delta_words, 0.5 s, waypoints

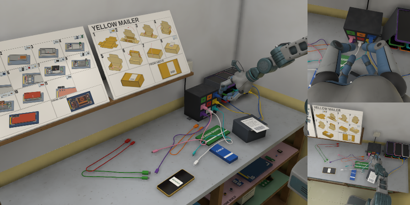R 350 672 1352, -54 72 44, 84 48 24, 32, tips 0 -25 158, 25 0 158, 0 26 158, -26 0 158. Base. Camera 854, -1 47 88, 100 1 0

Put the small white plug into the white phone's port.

R left 54 down 16 near 101 ccw 33t500500500i500500500m500500500r500500500
